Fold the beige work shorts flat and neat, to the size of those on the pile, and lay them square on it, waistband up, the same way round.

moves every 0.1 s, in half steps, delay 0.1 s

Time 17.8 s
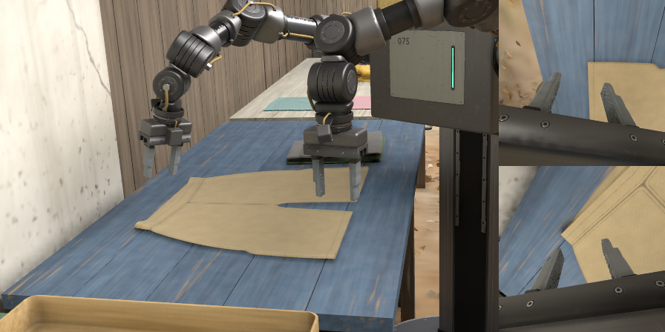C516 R437614646476597507576514564053e489532690 L529609573500600500418500557057e589518574

R487512491508478503500e504522483 L489510510500540500500e491514503
R487510491506478502500 L490508512502538501500
R487510491506480502495 L490510512502538501495
R488508492506480502500 L488512511500538500500
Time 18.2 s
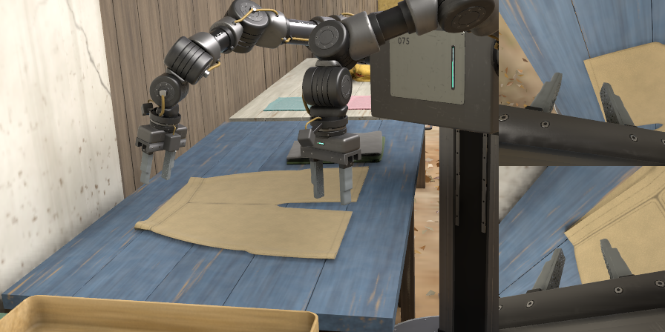C516 R434616644474596508565511575048e491536686 L527612575500600500437500578052e587521575

R488508492506480502500e506524483 L488510511500540500500
R488508492505482503500 L490510512500540500500e490508508
R490510493506482502496 L490510512499538502496e491512503
R488508492506482502500 L488510511499538502500e490510505
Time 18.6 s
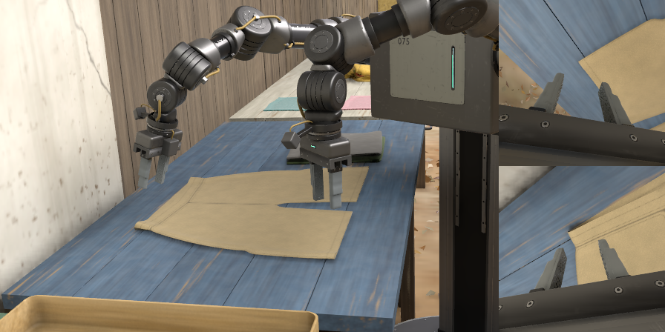C516 R431618643472596509554509584044e492540682 L525614577500600500461500592048e585521577

R491508492506484502500 L489510510500540500497
R490508493506484502500 L489510510500540500500
R492508495506484502497 L490510512500540500500e490514505
R490506493505486503500e506522487 L490510512500538500500
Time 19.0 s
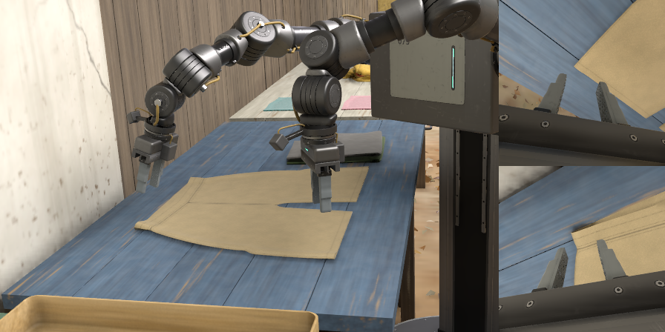C516 R429620641470595509543505590041e494543679 L522616579500600500488500599045e582523579

R492506495503488502500 L491512511500538500495
R492506495504488500500 L489510510500538500500e489508510
R493506496504488500497 L488510511500538500500e488512507
R494504494504488500500 L488510511500538500500e490510508
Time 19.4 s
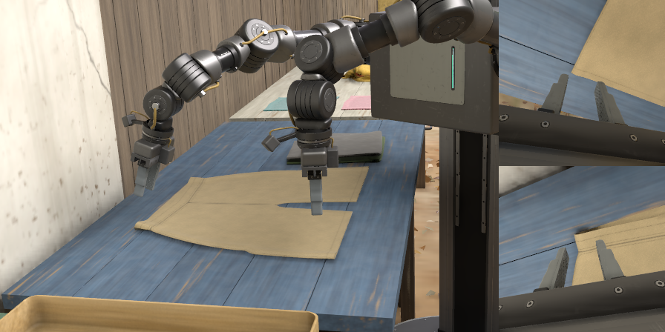C516 R427621640468594510535502594038e495547676 L520618582500600500515500599040e580525580

R494504494504490500500 L491510511499536502500
L495506508500524500500
R498500499502498501500 L498502503500510500497
L500500500500502500497
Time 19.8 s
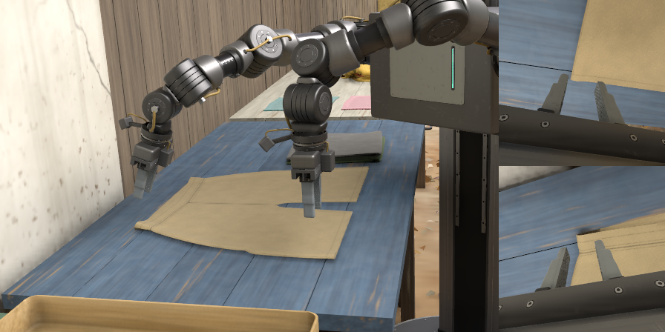C516 R427622639467594510530500596038e497550673 L518620583500600500536500593040e578527582

L500500500
hold
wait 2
R500508500499500502500 L504510500
R499516502500500504500 L508520498
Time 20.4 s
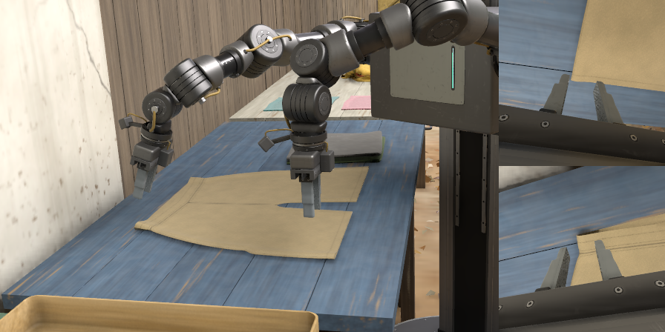C516 R426622639467594510529500596038e497550673 L518620583500600500536500593037e578527583

R499520502501500506500e496514502 L509526497
R499520502e499520497 L508524495
R500522500502500504500e501514498 L507524497
R500522500501500506500e495510504 L508526495e504522486
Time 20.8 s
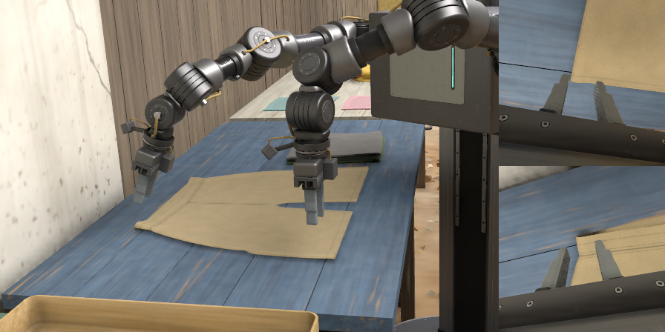C516 R426625640465593511529500596038e497552674 L520624583500600500536500593037e578529581

R500520500501500506500e495512504 L508526498e504528483
R499520502501500506500e496514502 L507524497e503528485
R500522500e500514500 L509526497
R499520502502500504500e500514500 L508524495
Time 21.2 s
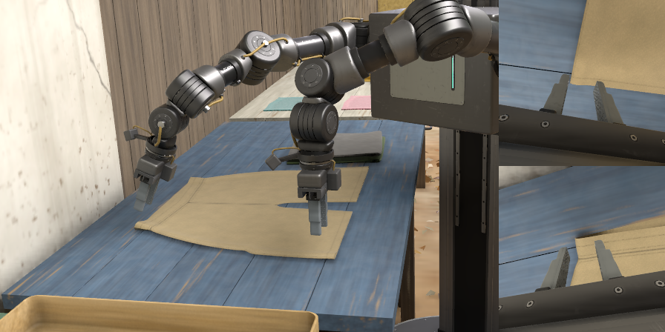C516 R426630640461591512529500596038e496555675 L521630582500600500536500593037e579534578

R501520503501500506500e498518503 L508526498
R500520500501500506500e499512502 L507524497
R498520503501500506500e496510502 L507522497
R501522503502500504500e500514500 L508528498
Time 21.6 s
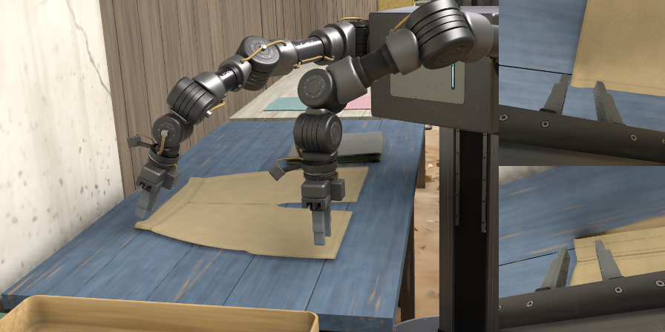C516 R426634640458590512529500596038e496557675 L523635581500600500536500593037e579537576

R499516502 L505522496
R502520501 L503522499
R500516500 L500516500
R500516500 L500514500
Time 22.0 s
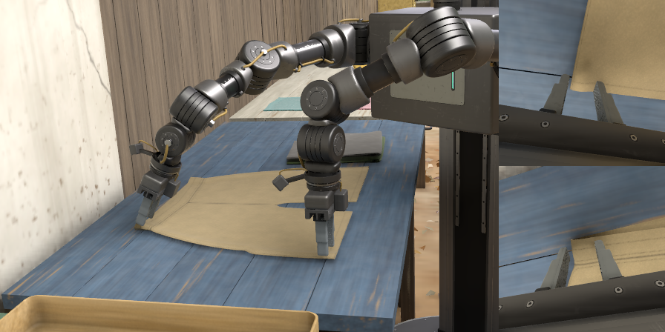C516 R426638640457589513529500596038e496560675 L524640581500600500536500593037e579540575

R500512500 L500512500
R501510498e508518495 L500510500
R500508500e506516494 L500508500
R502508501e504512498 L500506500
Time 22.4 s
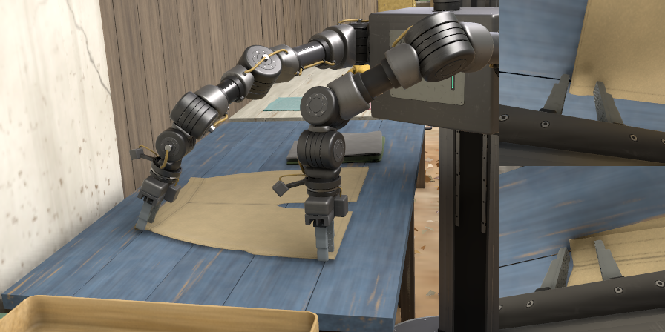C516 R426641640457589513529500596038e497563674 L524642581500600500536500593037e578543575

R500504500 L500504500
R500504500 L502506501
hold
R500504500
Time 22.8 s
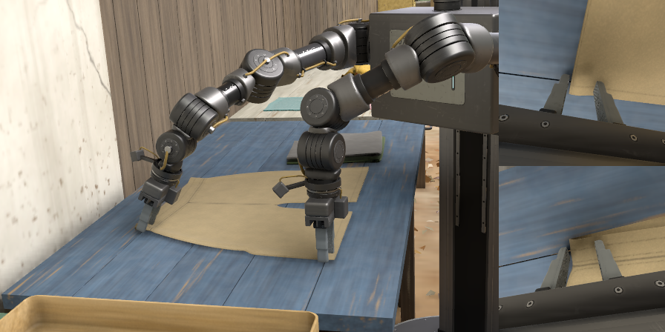C516 R426642640457589513529500596038e498565673 L524643581500600500536500593037e578543575

hold
hold
R501504503500500500493 L501506503500500500496
R501504506500500500490 L502504504500500500491
L501504506
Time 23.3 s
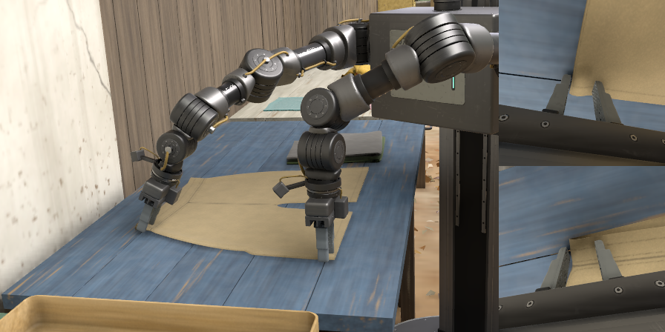C516 R426642640456589513529500596038e497565674 L524643581500600501536500593028e578543575

R500502504500500500490 L502506504500500500493
R500504504 L503506507
R501504506498500499493 L502504504500500500496
R501504506 L503504507
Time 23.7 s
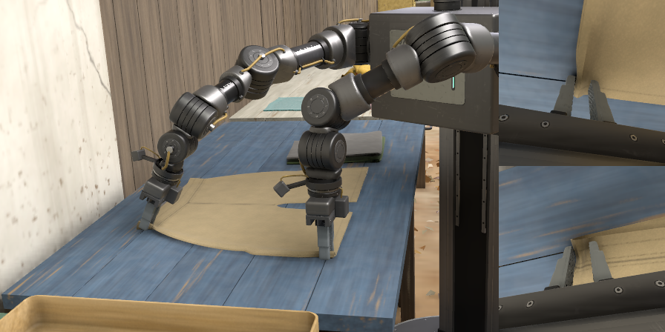C516 R426642642456589514529500596017e495563676 L524643582500600501536499593018e579543575

R501504506500500500496 L503506507498500499494
R500504507 L503506507
R500504507500500500494 L504506505500500500494
R502504508500500500494 L505506508500500500494
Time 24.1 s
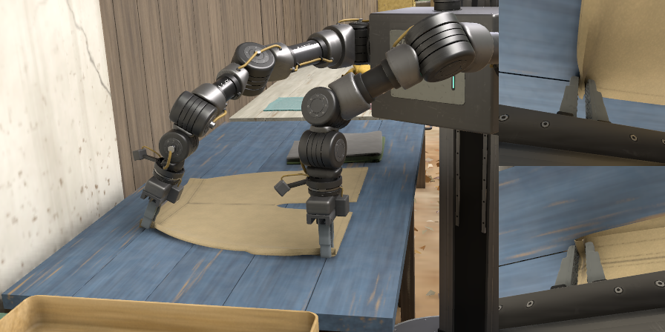C516 R427642643456589513529500596007e493561678 L525643584500600500536500593005e578543575

R502504508 L503506507
R500504507
hold
R499504502501500498490
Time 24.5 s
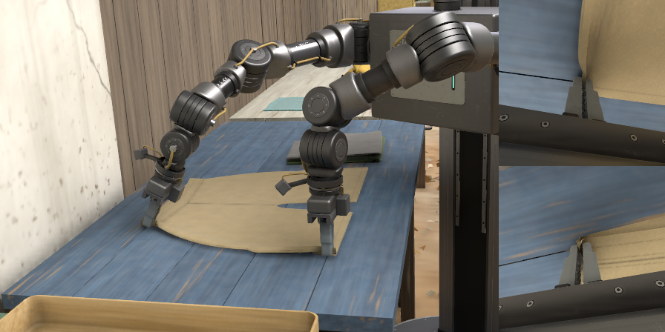C516 R427642644456589513529500596006e491560681 L525643584500600500536501593003e579542575

hold
R499504502500500500500
hold
hold
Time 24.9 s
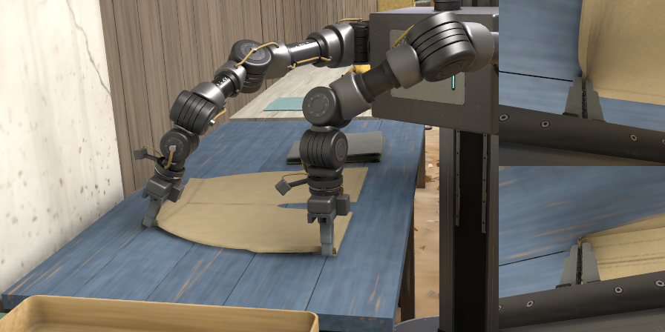C516 R427642644456589513529500596004e491560681 L525643584500600500536501593003e579542575

hold
R499502502 L501502503501500498500
R498498503499500502500 L501498503
R498494503497500501500 L501492503502500497500
R500488504497500501500 L502484504
